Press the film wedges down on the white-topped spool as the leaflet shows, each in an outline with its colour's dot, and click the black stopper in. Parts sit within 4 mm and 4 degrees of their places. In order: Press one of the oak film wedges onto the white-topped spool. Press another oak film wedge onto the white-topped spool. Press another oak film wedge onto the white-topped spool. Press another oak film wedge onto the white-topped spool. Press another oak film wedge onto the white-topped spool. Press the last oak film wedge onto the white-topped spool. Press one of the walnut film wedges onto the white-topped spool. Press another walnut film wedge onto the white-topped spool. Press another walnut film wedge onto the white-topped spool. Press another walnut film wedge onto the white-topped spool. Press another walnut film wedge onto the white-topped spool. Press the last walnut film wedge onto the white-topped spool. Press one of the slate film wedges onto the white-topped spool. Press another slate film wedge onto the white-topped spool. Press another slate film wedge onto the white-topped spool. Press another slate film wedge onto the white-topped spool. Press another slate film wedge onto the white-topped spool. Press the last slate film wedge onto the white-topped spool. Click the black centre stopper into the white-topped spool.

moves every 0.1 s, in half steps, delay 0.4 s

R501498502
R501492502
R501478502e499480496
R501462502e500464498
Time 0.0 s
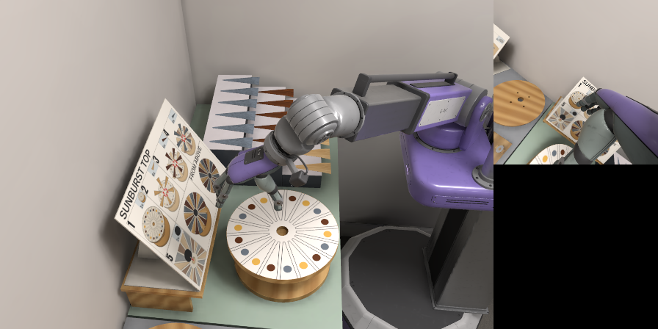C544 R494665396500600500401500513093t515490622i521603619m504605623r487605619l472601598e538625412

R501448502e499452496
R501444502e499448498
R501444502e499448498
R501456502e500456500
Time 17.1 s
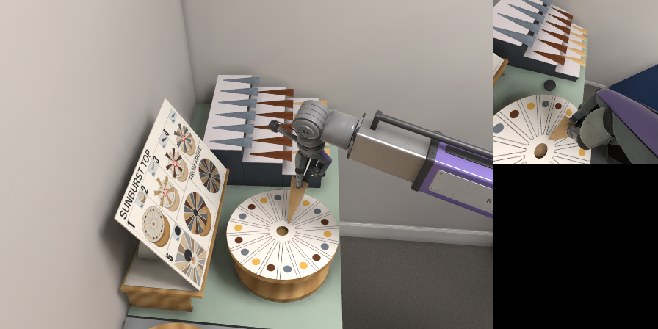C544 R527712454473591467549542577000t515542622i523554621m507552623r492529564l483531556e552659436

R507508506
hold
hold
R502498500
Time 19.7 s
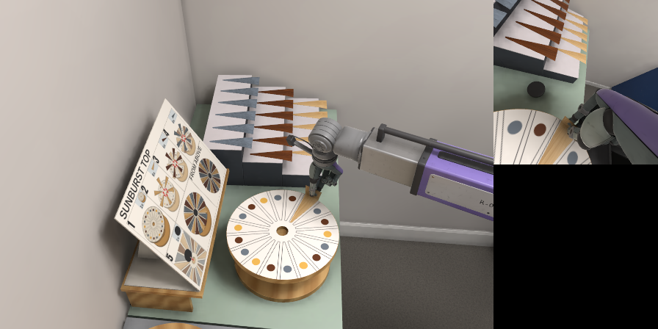C544 R537736466473591467549542576000t514542622i523554621m505552623r492529564l483531556e562677446

Rt500497500i500503501m500504500
Rt501494500i500506502m500509500r500500503l500499504
Rt501491499i500509501m501514499r500499506l499500508
Rt501492500i500510501m501515499r500500506l499500506
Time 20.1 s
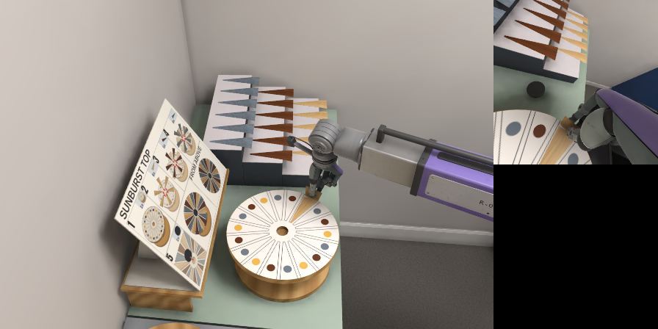C544 R537736467473591467549542576000t514540622i523555621m505553623r492529565l483531556e562678446

Ri500510500m501506500r499500505l500501508
Rm501500500l500501505
R502502500t500499500i501502500m501497501r500501503l500501503
R503516503i500497500r500501503l500501502
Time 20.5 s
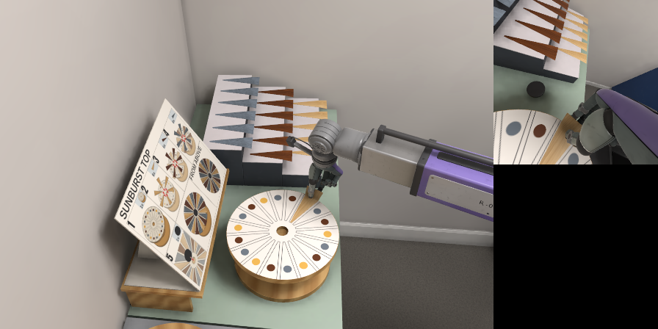C544 R537736467473591468549542576016t515533622i523563623m505565622r492529570l483530561e562678446

R507530506i500496500l500501502
R505524505r500501502l500501502
R505508505l500501502
R509500515499502498500i500499500l500500503
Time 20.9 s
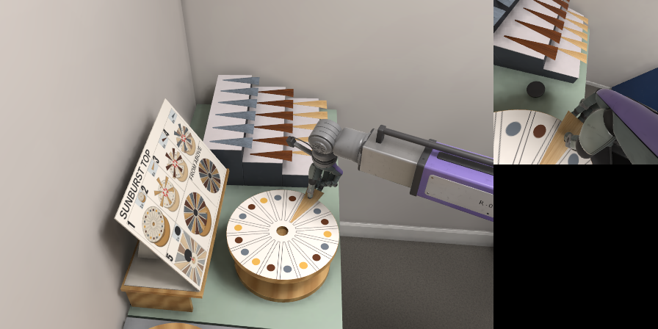C544 R537737467473591468549542576024t515529622i524570623m506567623r492530575l482531567e562679446

R514490524497504495500t500504499
R511466521498504493500t500506499
R506442510498502493500t500502499
R499438498
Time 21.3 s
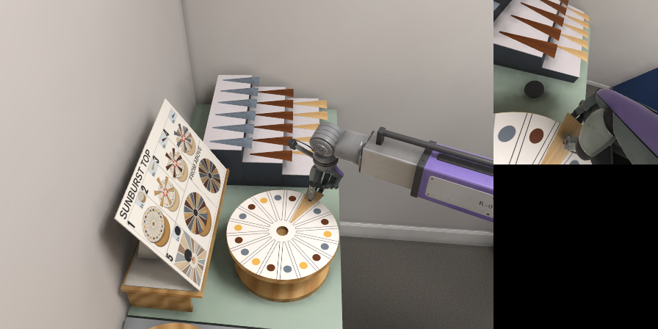C544 R538740468473590467549543576026t515525623i523567623m507566623r492531577l482532569e563681448

R491448487t500499500
R475468467
R458486446
R445504426500504500500
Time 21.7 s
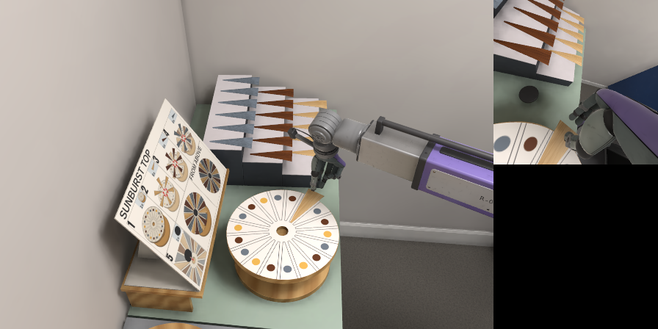C544 R540732471476591466552542574021t515530622i523566623m507566623r492531578l482532571e562676452

R438516418500506500500
R438526420
R440532429498502501500
R451536450
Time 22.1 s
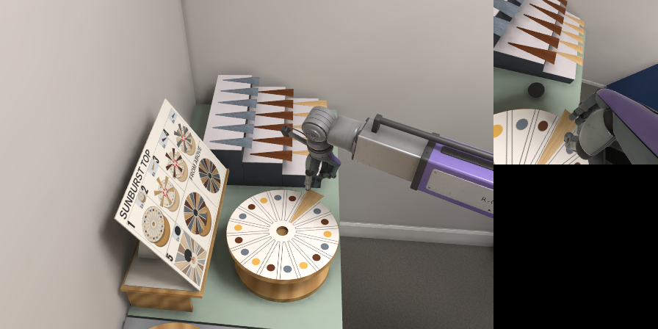C544 R534727463476591466553542574022t515529622i523566623m507566623r492531578l482532571e558670447

R468536471
R486524488
R499508498
R514498516i501502500
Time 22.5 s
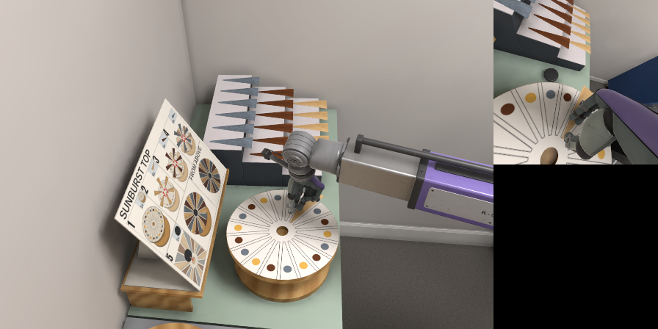C544 R521732448475591466555542572022t515529622i523566623m507566623r492531578l482532571e546674434

R529490530
R528496530i501503501m500503501
R515510514i500501500
R503514503
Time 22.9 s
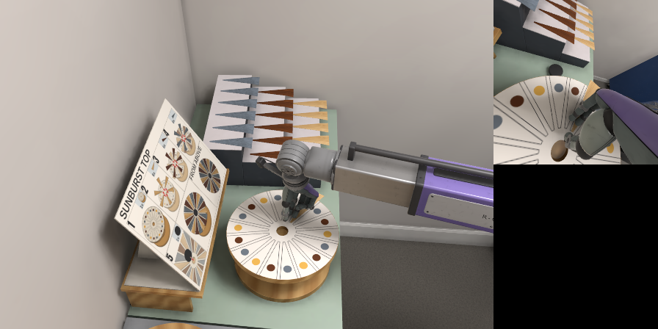C544 R519735447475591467555542572020t515529622i523564623m507564622r492531578l482532571e542678431

R504508501
R517496513
R533488525i500504501m500504501
R529496524i500504501m500504501
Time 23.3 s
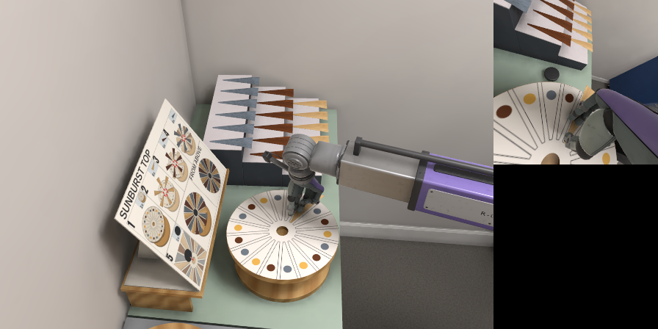C544 R523735451474591466555542572020t515529622i524564623m506564622r492531578l482532571e547678435

R515510512i500501500m500501500
R504514501i500499500m500499500
R502508500
R511496513i500503501m500502501
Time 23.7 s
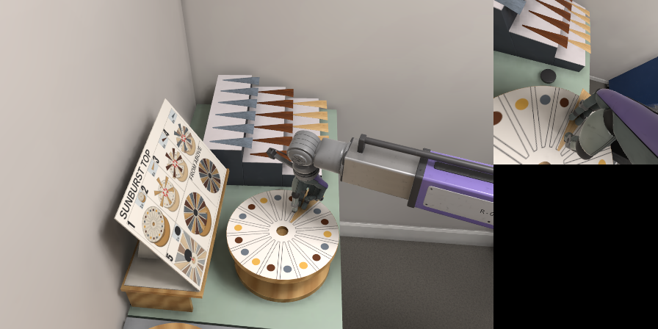C544 R527735454474591466555542572023t515529622i524567623m506567623r492531578l482532571e549677437

R520488526i500505501m500503501
R519498523m500503501
R510512511i500501500m500501500
R504514501i500499500
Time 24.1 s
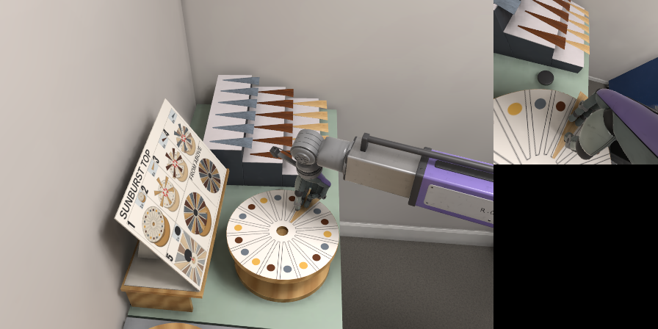C544 R528736456474591466554542572019t515529622i523562622m506564622r492531578l482532571e551678439

Rm500501500
Ri501504500
hold
Ri501506501m500503501
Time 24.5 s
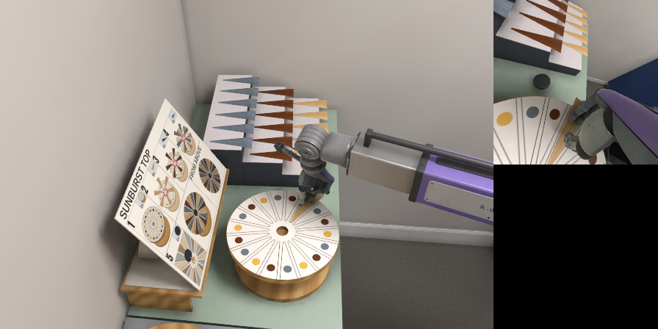C544 R531735459474591466555542572020t515529622i523564623m506565622r492531578l482532571e554678442

R506502510498504501500t500499500i501507501m500505502
R518492534497510503500i501508501
R536490569495520505500i501509501m500506502
R551496598491536510500i500507501
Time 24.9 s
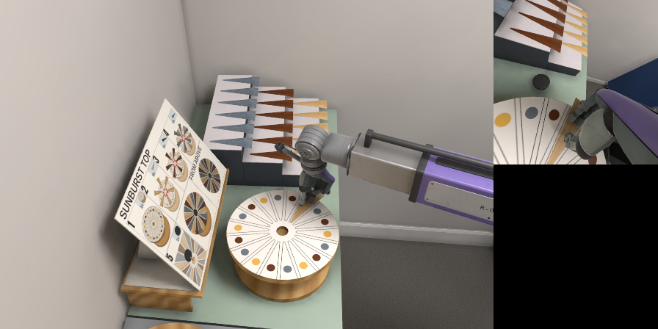C544 R531736459475591467555542572019t515529622i523563622m506564622r492531578l482532571e554678442

R562508613490548514500i500500501m500499500
R567518618489556518500i500496500m500498499
R565524616491558518500
R566530614493560519500
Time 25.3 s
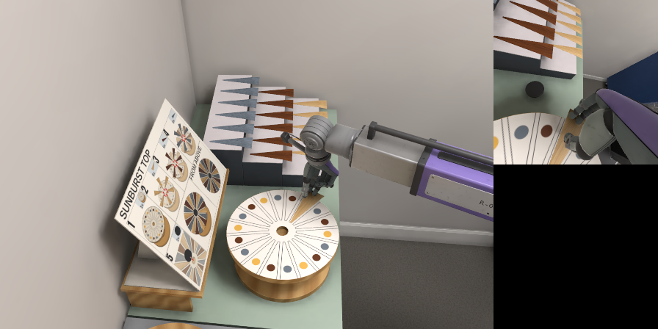C544 R535735468469589467560545566026t515528622i524570623m506569624r492531578l482532571e557677448

R563534611495558519500
R561536608499556520500
R558538606499552518500
R553540598502544515500
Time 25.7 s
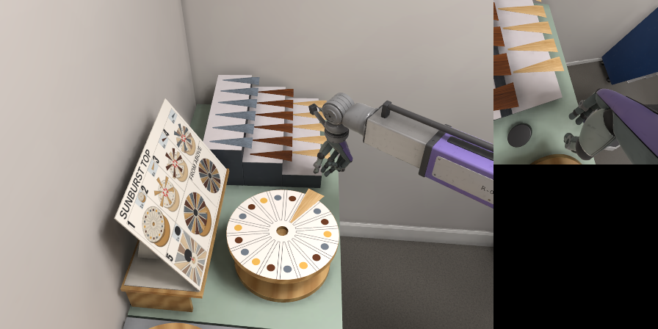C544 R547738492447582477574558535024t515528622i524567623m506567623r492531578l482532571e571680471

R544538586501532511500
R533536566
R518528544
R509522523
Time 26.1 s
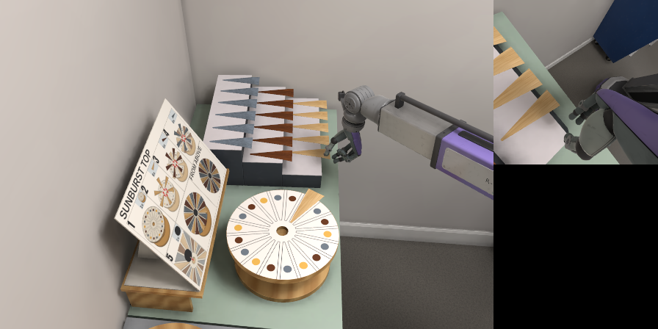C544 R559746515432573498573568506024t515528622i524567623m506567623r492531578l482532571e586687488

R502512507
hold
hold
hold
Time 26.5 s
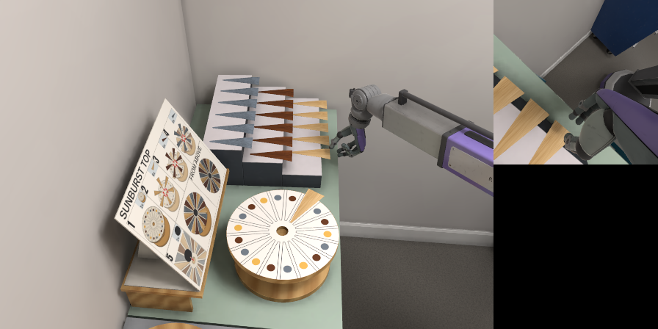C544 R564753528429571505571571499024t515528622i524567623m506567623r492531578l482532571e593694500

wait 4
R488510499502502500500
R475520500t500501500m500499500
R469518500t500504499i499497499m500498499l501500499
R473508501t500501500i500498500m500499500l501500500
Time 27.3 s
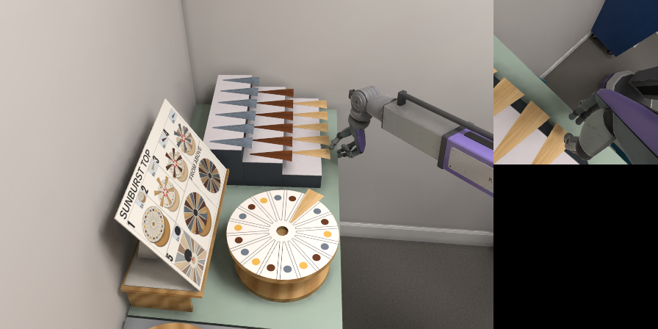C544 R564754528430571506571571499024t515528622i524567623m506567623r492531578l482532571e593695501

R479498501t500503500i500497500m500497500
R485492500t500503500i500499500m500499500
R492488500t500500501
R496488499t500502500i500497499m500498500
